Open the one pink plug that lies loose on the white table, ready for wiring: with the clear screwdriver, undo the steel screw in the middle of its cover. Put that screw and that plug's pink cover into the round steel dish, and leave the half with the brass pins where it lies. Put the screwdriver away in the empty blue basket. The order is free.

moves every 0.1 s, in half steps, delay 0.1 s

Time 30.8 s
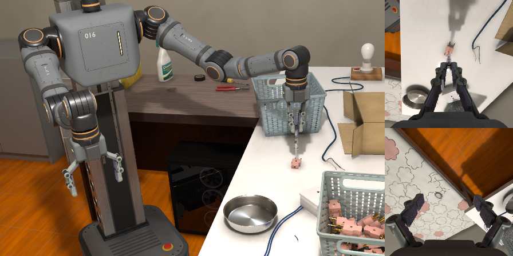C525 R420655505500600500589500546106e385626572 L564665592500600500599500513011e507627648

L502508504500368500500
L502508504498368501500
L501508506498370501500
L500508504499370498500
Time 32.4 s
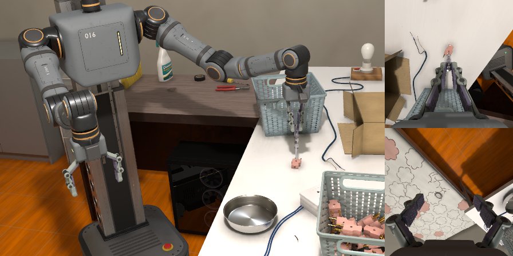C525 R420655504500600500589500546106e385626572 L564665593500600500400500491011e508628649

L499490503500512500500
L499486503500550500500
L498484501500596500500
L498488501500626500500
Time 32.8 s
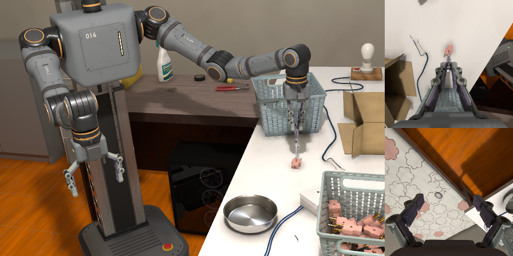C525 R421655504500600500589500546106e385626573 L564664593500600500402500519011e508627649

L500494500500634500500
L500498500500636500500
L499498498500638500500
L499498498500638500500
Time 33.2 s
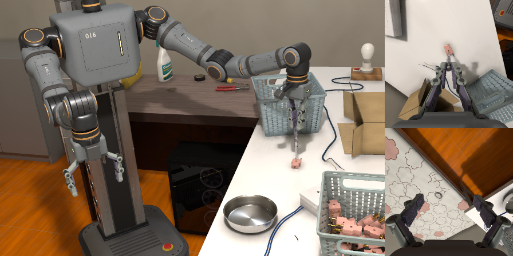C525 R421655504500600500589500546106e385626573 L565664593500600500441499581011e508627649

L497496499500638500500
L497496499500638500500
L495496498500638500500
L495498498500638500500
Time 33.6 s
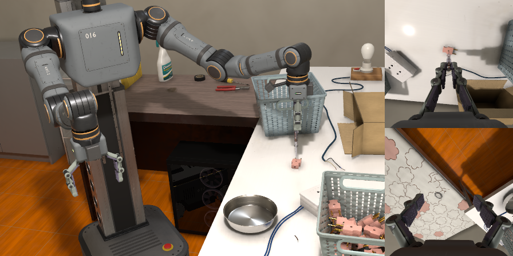C525 R421655504500600500589500546106e385626573 L565663593500600500524500597011e508626648

L495498498500638500500
L496498500500638500500
L494498501500638500500
L494498501500638500500
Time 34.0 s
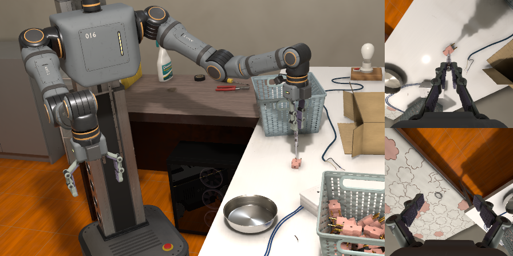C525 R421655504500600500589500546106e385626573 L565664592500600500590500544011e508626648

L493498503500638500500
L495496502500638500500
L495496502500638500500
L495496504500638500500
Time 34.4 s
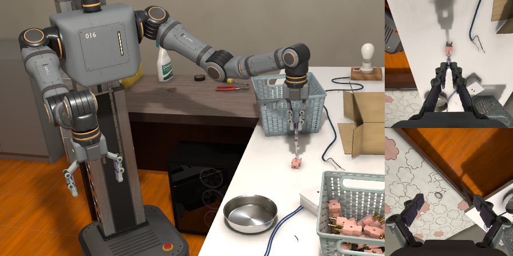C525 R421655504500600500589500546106e385626573 L564664592500600500587500450011e508627648

L494498505500638500500
L496498506500638500500
L495496504500630500500
L497496503500590500500
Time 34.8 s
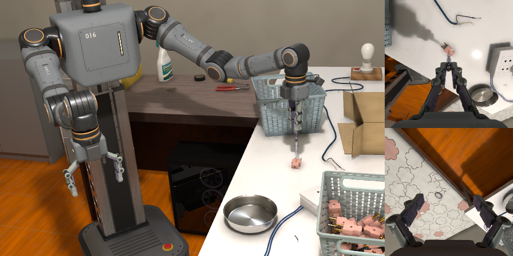C525 R421655504500600500589500546106e385626573 L563664593500600500528500404011e508627649

L496496502500544500500
hold
hold
hold
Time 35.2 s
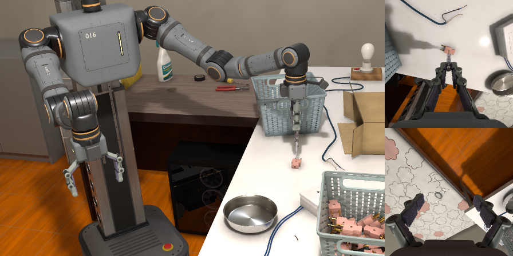C525 R421655504500600500589500546106e385626573 L563664593500600500499500400011e508627649

L496504500
L496510500
L496510500
L496504502
L496500506
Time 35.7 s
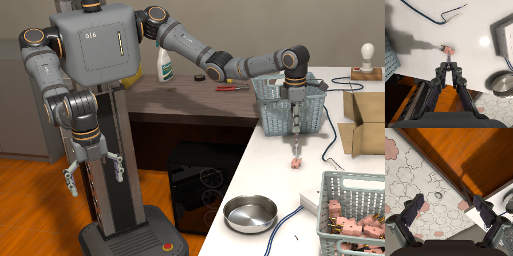C525 R420655504500600500589500546106e385626573 L563665592500600500500500400011e507628649

L497500508
L497500503
L498500496
L497500497500502500500
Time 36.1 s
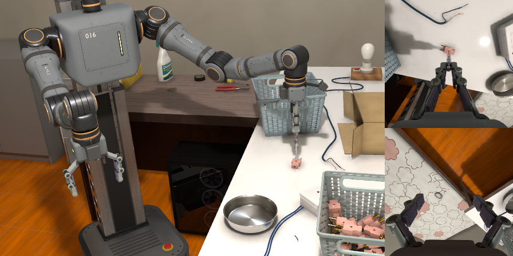C525 R420655504500600500589500546106e385626573 L563665593500600500500500400011e507628649

L498502501
L497504503
L499506503498492501500
L498506501500450500500
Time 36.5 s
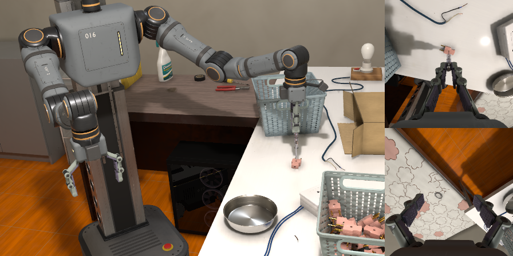C525 R420655504500600500589500546106e385626573 L563665593500600500499500400011e507628649

L499506498500404500500
L498506496500372500500
L501506497500362500500
L501506497498360501500
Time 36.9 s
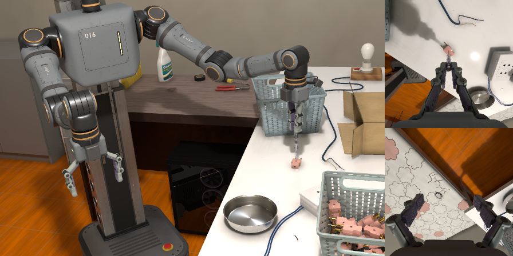C525 R420655504500600500589500546106e385626572 L563665592500600501563500423011e507627648

L502506499498360501500
L502506499498360501500
L503506501500360500500
L503508503500360500500
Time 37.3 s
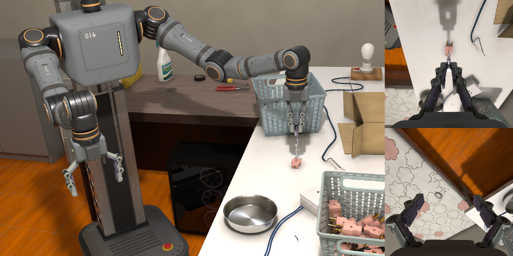C525 R420655504500600500589500546106e385626572 L564665592500600500600500499011e507626647

L502508504500360500500
L502508504500360500500
L502508505498360501500
L501508506498358501500
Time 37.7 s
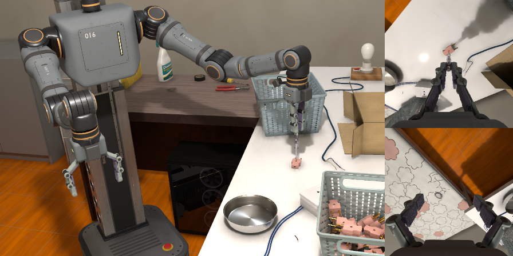C525 R420655505500600500589500546106e385626572 L565665592500600500573499568011e508626647

L501508506498358501500
L499508507500360500500
L498508505500360500500
L496508506500360500500
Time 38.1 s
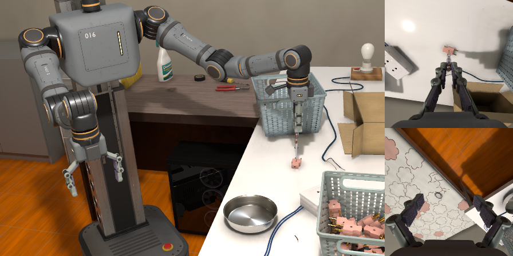C525 R420655505500600500589500546106e385626572 L565665593500600500494500600011e508626648

L494508507500360500500
L494508505498360501500
L494508505498360501500
L493508503498358501500
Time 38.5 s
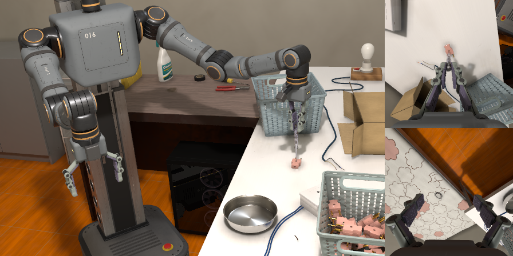C525 R420655505500600500589500546106e385626572 L565665593500600500413500550011e508627649

L493508503500358500500
L494508501500360500500
L494508501500370500500
L494506501500416500500
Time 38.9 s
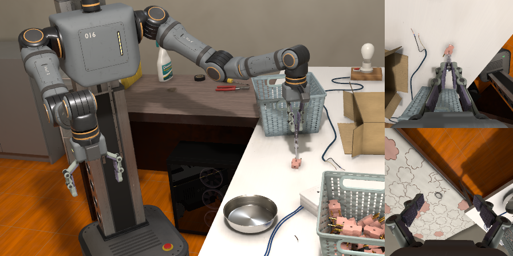C525 R420655504500600500589500546106e385626572 L564665593500600500406500466011e508628649

L496504502500468500500
L497496503
L499488503501512502500
L499486503501550502500
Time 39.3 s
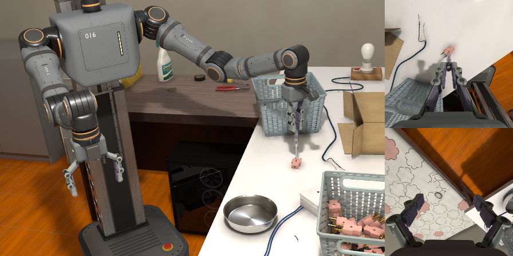C525 R421655504500600500589500546106e385626572 L564665594500600500411500455011e508628650

L501486502500594500500
L499490503500626500500
L501494502498636501500
L502496499500638500500
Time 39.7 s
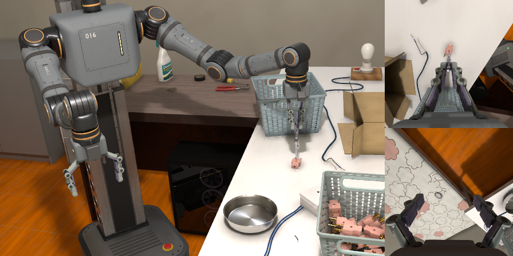C525 R420655504500600500589500546106e385626573 L564663594500600500402500521011e508627649

L502498499500638500500
L501498497500638500500
L499496498500638500500
L498496496500638500500
